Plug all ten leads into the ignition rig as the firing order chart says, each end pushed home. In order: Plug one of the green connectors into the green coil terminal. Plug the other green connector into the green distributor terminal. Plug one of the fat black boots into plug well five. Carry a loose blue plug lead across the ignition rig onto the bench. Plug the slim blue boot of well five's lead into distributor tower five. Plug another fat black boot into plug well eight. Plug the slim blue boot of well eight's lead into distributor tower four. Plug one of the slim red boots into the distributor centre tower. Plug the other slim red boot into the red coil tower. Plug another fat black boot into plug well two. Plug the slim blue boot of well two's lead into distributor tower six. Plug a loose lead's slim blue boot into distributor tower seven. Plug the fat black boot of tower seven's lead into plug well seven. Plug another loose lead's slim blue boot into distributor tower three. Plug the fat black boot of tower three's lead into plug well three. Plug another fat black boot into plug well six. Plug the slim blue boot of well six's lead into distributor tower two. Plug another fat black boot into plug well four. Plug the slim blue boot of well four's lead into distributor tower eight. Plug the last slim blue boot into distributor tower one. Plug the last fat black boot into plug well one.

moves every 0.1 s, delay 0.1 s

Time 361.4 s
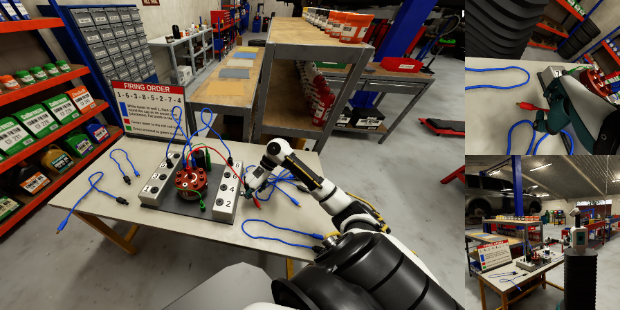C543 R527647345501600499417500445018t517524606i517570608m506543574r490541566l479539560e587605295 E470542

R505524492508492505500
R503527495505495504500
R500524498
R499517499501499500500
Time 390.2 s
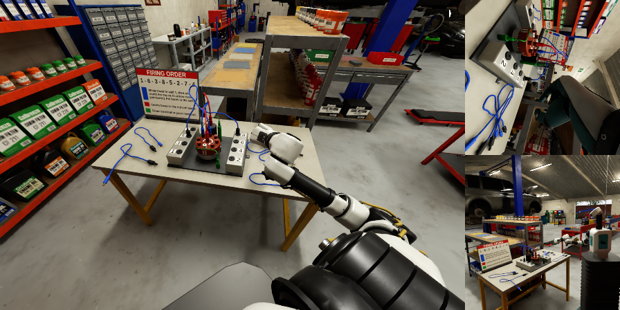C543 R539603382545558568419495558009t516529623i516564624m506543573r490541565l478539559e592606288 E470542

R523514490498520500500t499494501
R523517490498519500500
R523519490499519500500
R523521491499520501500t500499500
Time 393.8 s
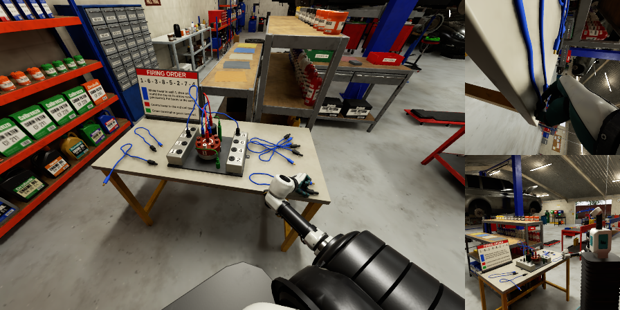C543 R590659359576562480525500597009t515528625i515562626m506543575r490540566l478539560e578623271 E470542

Rt504532486i506468484m500500497r500500497l501500497
Rt504535484i507466482m500500497
Ri507465482m500500497r500500497
Rt505536482i508462478m500500497r500500497l501501497
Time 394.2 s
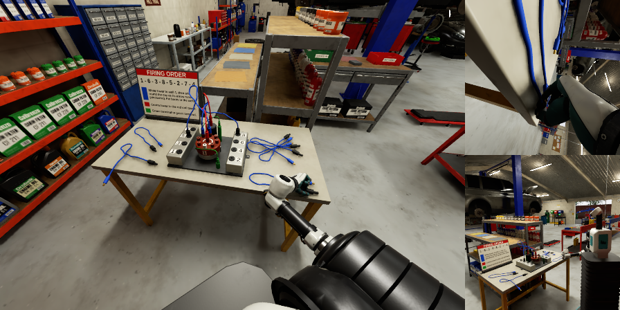C543 R590659359576562480525500597005t514532623i516561625m507543571r490540563l479539557e578623271 E470542

Rt506539479i509459474m500500497
Rm500500497r500500497
Rt506535483i508462478m500500497r500501497l500500498
Rt506538480i509458474m500500497l500500498
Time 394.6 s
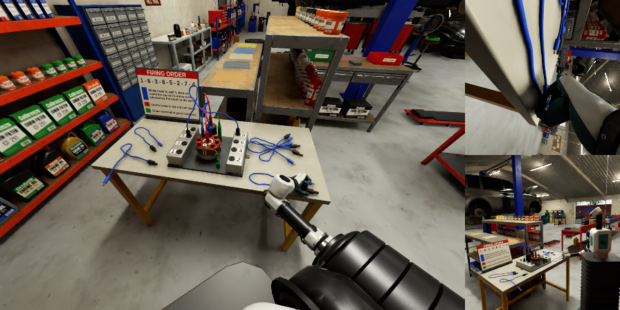C543 R590659359576562480525500597005t514532623i516561625m507544567r490541559l479540553e578623271 E470542

Rm500500497r500501497l500500498
Rm500500497l500501498
Rr500501498
R500500500
Rt507538480m500501499r499501499l500501499
hold
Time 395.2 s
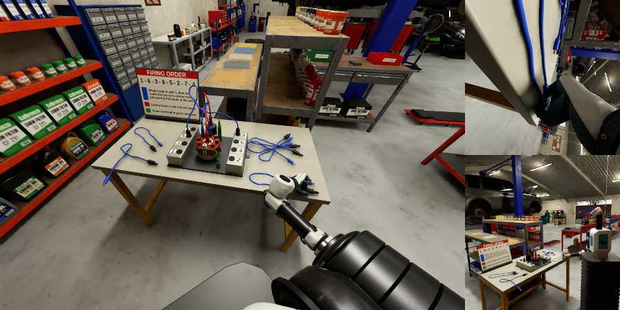C543 R591659359576562480525500597005t514533623i516561625m507544564r490542556l478541551e578623271 E470542

hold
R496488501500500501500
R491475502502501503500
R479464503506502507500
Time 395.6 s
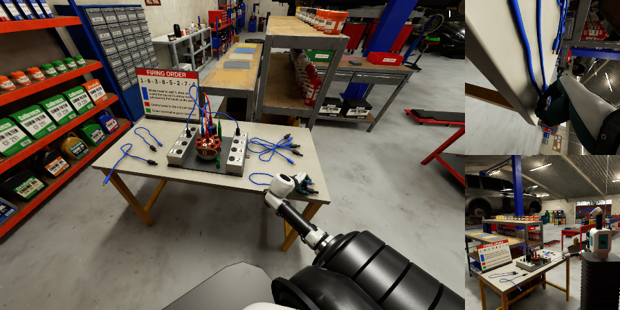C543 R589655359575563481526499597005t515532623i516561625m507545563r490542556l478542551e579622272 E470542

R467461503508504512500t505532485i507463480m500501499r500501499
R459463503510505515500t504525490i506470486m500501498l500501499
R458469503510505516500t503519493i504476490
R458475502510504517500t503518494i504478491r500501499
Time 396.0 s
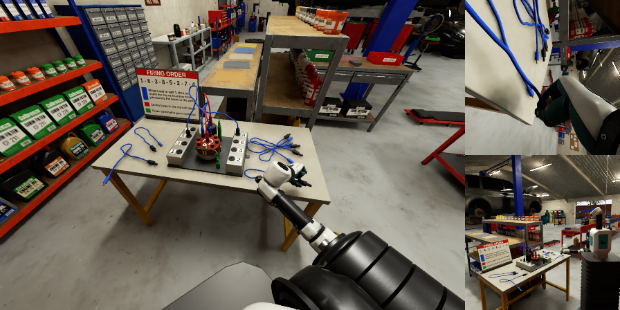C543 R574642361560579486532492594007t516531624i515561625m507546562r490543555l478543550e575623277 E470542

R459478502510504517500t502518494i504479492r500501500l500499500
R459480502510504517500m500500501
R459482502510504517500r500500501l501499501
R458484502510504517500
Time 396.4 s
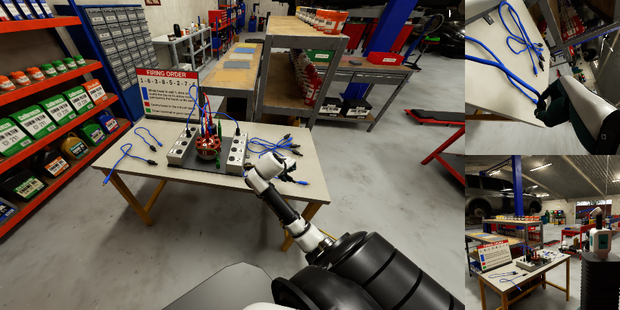C543 R557635362539592496540487591007t515530624i517560625m507546562r490544555l478542550e564627279 E470542

R459486503510504517500
R459487503509504517500
R458488503509504517500
R458488505508505518500
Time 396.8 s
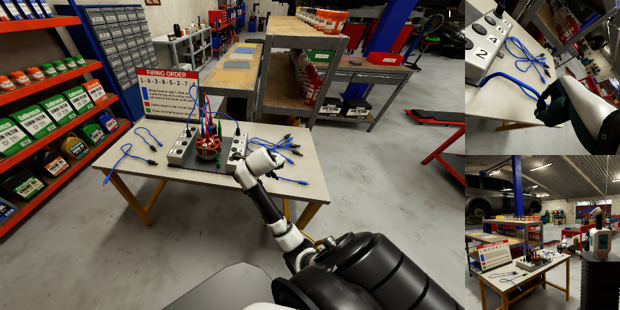C543 R539630364516598508548485586007t515530624i518560625m507546562r490543556l478542551e548631280 E470542

R458488507508505518500
R459488511508504518500
R460488514509504518500
R464487521509504518500
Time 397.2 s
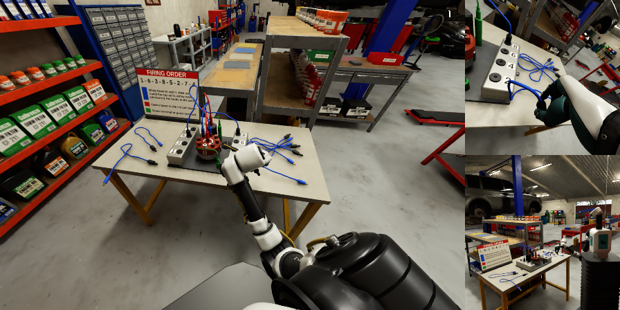C543 R522626370492598519557488581007t515530624i518560625m507546562r490543556l478542551e533632282 E470542

R466487527509503518500t504520493
R470487532509503517500
R473490536509502518500t504524491i502476489
R477498539509502518500t504528489i504472487
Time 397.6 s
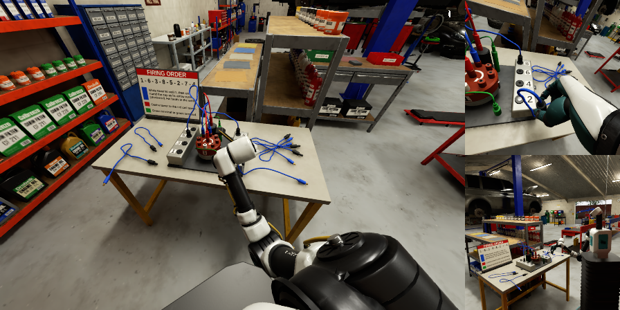C543 R509621383470590532563493577007t517530624i519560625m507546562r490543556l478542551e528629288 E470542

R480507538508502517500t504532486i503468483
R486515528505502512500t502526487i503475485
R492518515503501506500t504530484i506472482
R497512504502500502500t505532482i507471480
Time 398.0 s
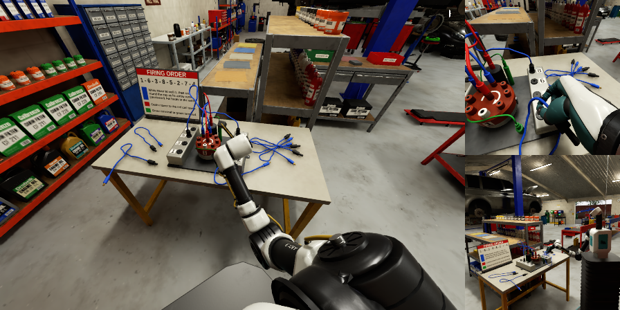C543 R503626396457581539565498576000t514540621i518548622m507546562r490543556l478542551e529627291 E470542

Rt506533481i507469479
R500498498t506530484i506472482
Rt505523489i504478488m500500499r500500499l500501499
Rt505517494i503484493r500501498
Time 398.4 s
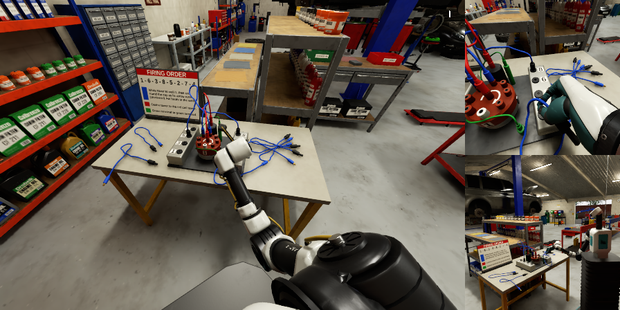C543 R503627396456580540565498576000t513540621i518548622m507546562r490544556l478542550e529628290 E470542

Rt504514495i502487494r500500499
Rt504515495i502486494
Rt504516494i503485493m500500501l500499501
R499498499r500500501
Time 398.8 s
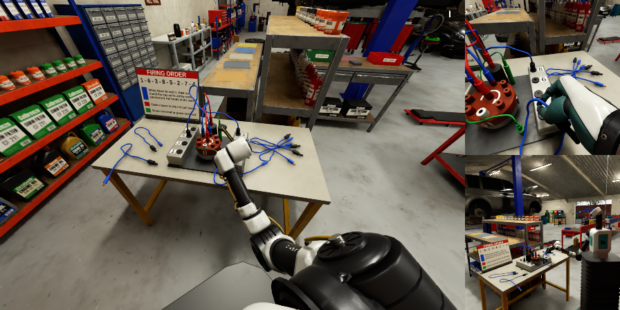C543 R503627396456580540565498576000t514540622i518548624m507546561r490544555l478542550e529628290 E470542

hold
hold
hold
Rl501500500
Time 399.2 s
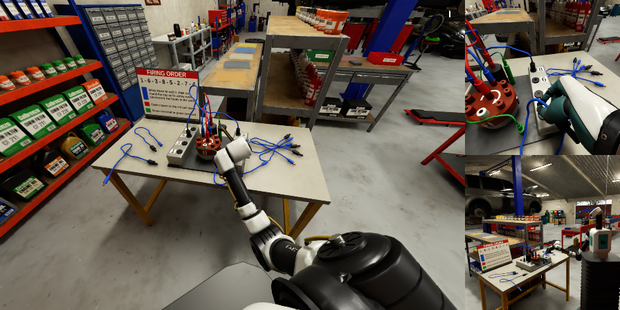C543 R503627396456580540565498576000t514539623i517548624m507546562r490544556l478542550e529628290 E470542

R500498498
R504496496500498496500
R509493494500496492500
R513490492500495487500
R515489490500493484500
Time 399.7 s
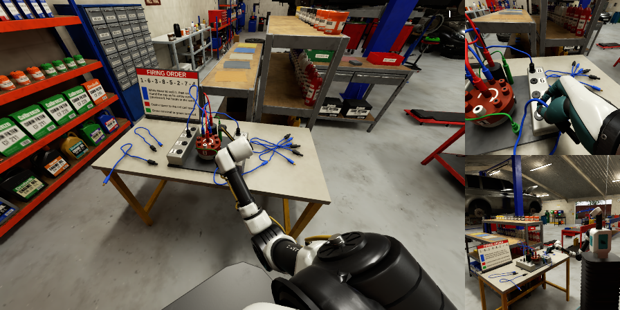C543 R506626394463585538561492579000t514539623i517548624m507546562r490544556l478542550e531628290 E470542

R516488489500492481500
R516489489500492481500
R516490489500492481500
R516491489499492481500i503485493
